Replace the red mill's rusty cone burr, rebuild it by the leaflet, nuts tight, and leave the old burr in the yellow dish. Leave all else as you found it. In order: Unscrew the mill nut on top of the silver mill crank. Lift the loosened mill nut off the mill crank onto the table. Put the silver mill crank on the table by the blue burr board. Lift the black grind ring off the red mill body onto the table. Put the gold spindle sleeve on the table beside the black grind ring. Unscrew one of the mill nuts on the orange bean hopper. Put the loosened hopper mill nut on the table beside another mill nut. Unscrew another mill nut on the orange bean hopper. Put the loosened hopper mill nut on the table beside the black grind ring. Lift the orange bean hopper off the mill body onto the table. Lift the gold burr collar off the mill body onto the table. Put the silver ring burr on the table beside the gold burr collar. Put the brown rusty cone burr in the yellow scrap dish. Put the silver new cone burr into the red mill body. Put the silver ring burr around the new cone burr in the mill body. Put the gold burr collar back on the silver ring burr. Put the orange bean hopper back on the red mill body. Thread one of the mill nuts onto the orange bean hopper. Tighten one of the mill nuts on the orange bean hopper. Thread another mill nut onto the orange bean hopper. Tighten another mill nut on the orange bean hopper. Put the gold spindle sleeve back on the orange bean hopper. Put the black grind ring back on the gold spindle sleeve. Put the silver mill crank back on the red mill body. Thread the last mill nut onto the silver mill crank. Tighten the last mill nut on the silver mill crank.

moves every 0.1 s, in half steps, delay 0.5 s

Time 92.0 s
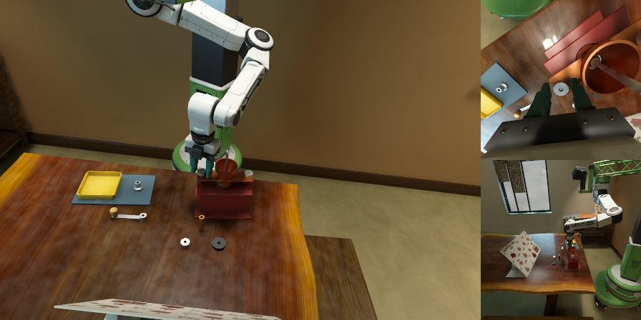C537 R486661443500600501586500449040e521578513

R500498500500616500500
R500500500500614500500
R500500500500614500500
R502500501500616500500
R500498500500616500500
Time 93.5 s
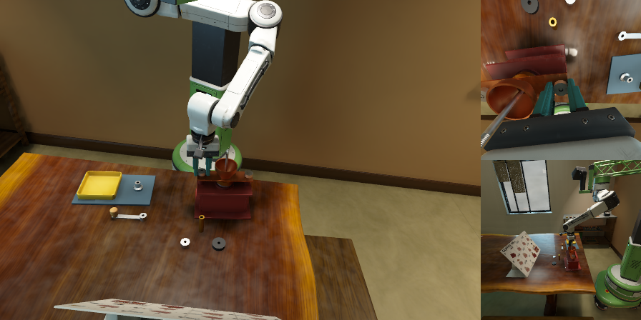C537 R486661443500600500401500484026e524557500

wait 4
R500502500500454500500
R500502500500408500500
R500500500500388500500
R500500500499386502500
R500500500499384502500e498528520
R500502500500384500500
R500502500500386500500
R500500500500386500500
R500500500500386500500
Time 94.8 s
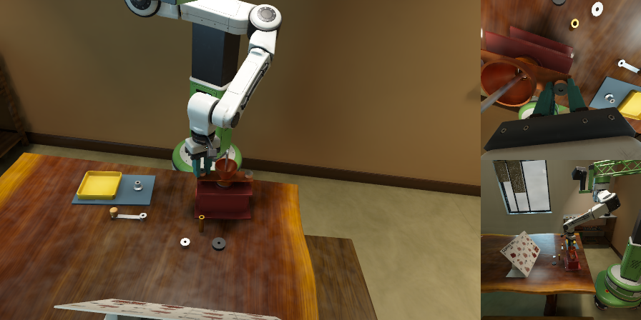C537 R486661443500600500429500430026e524563504

R500500500500386500500
R500500500500386500500
R500500500500386500500e491538520
R500500500500386500500
R500500500500386500500
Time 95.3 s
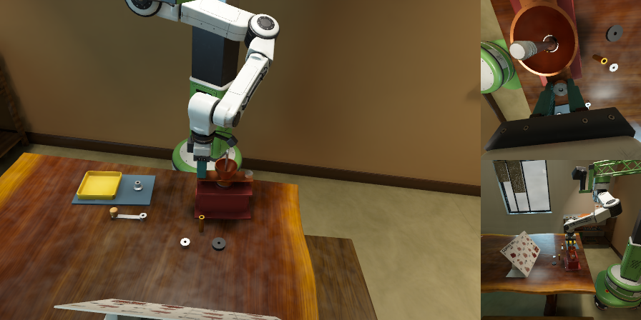C537 R486661443500600500524500403026e523571509

R500500500500386500500
R500500500500386500500e482546520
R500500500500386500500
R500500500500386500500
R500500500498386499500e476548518
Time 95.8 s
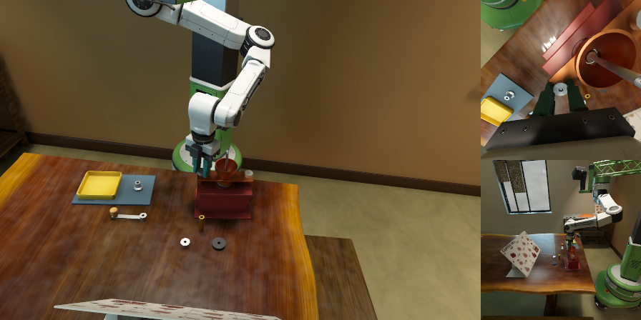C537 R486661443500600500596500471026e520582515

R500500500500384500500
R500500500500386500500
R500500500500386500500e465552512
R500500500500386500500
R500500500500392500513
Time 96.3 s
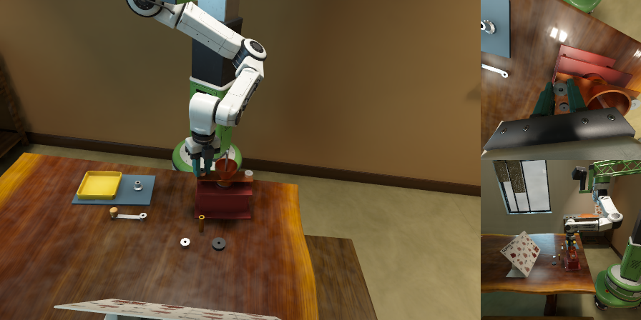C537 R486661443500600500574500567026e514594520

R500502500500422500500
R500502500500458500500e486518504
R500502500500482500500
R500500500500498500500
R499498502500542500500
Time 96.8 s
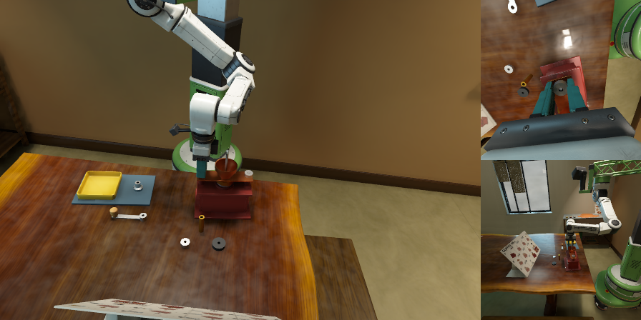C537 R486661443500600500481500598026e505608523

R499500502500588500500
R500500500500612500500e543444493
R498500499500616500500
R500498500500614500500
R500498500499614502500e533444487
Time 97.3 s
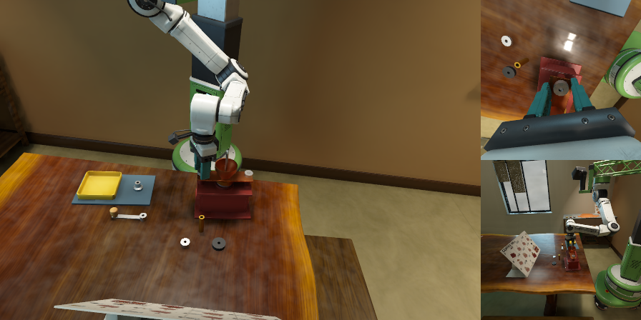C537 R486661443500600500456500590039e504609523

R500498500502616501500
R500500500500616500500
R500500500500614500500
R500500500500614500500e522448482
R500498500500616500500
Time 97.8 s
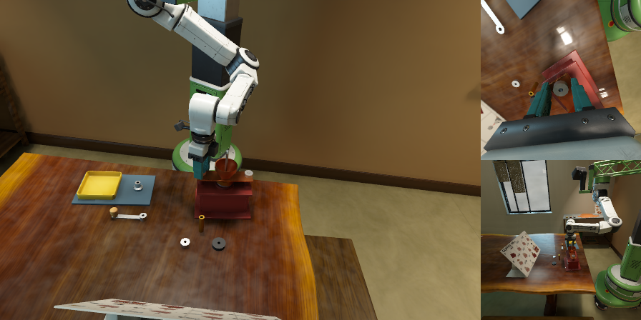C537 R486661443501600500552500586039e514595520

R500498500500616500500
R500500500502614501500
R500500500502614501500
R500498500500616500500
R499498502500616500500e510456478
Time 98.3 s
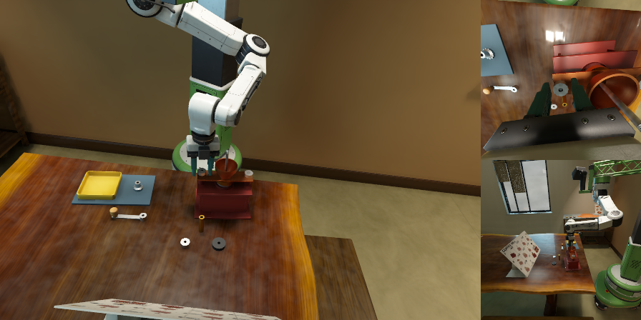C537 R486661442501600500600499498039e520582515

R499500502500616500500
R500500500499614502500
R500498500499614502500
R500498500500616500500
R498500499500616500500e501464473
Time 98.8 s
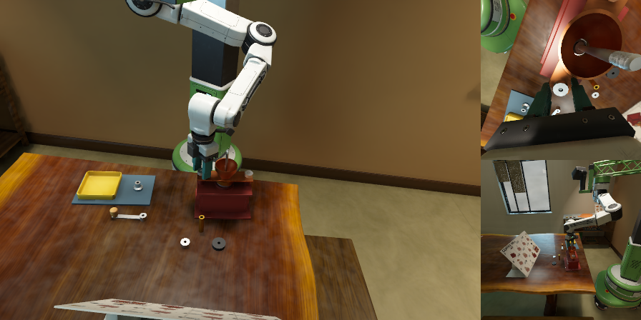C537 R486661443500600500549500413039e523571509

R500500500500614500500
R500498500500614500500
R500500500500608500481
R500500500500576500500
R502500501500538500500
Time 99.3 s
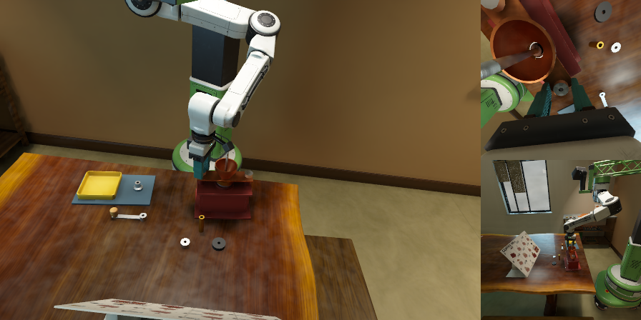C537 R486661443500600500449500414039e524562504

hold
hold
R500498500500500500500
hold
hold
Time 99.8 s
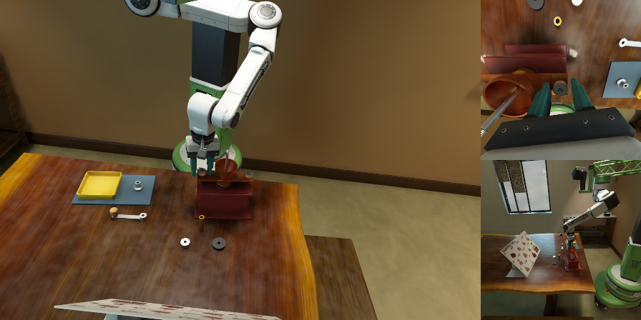C537 R486662443500600500402500481039e524557500

R500498500500500500493
R500498500500500500504
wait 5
R500496500
hold
hold
R500496500500456500500
R500496500500410500500
R500496500500388500500e502518517
R500496500500386500500
R500496500500386500500
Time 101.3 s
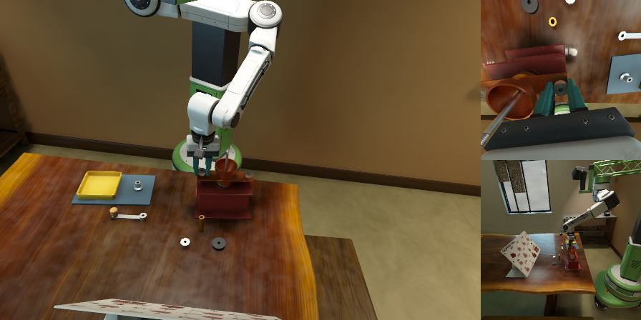C537 R486662443500600500401500484026e524557500

R500496500500386500500
R500496500500388500500
R500496500500388500500
R500496500500386500500
R500496500500386500500e495530520
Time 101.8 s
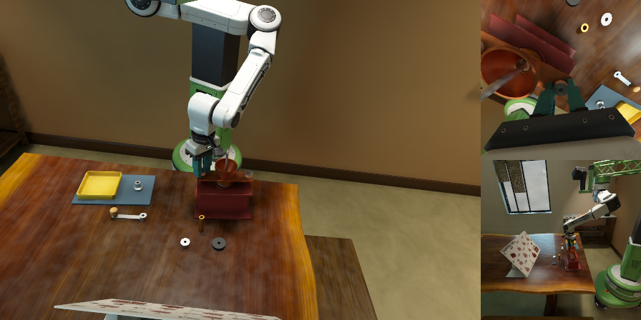C537 R486661443500600500445500417026e524563504

R500496500500386500500
R500496500500388500500
R500496500500388500500
R500496500500386500500
R500496500500386500500
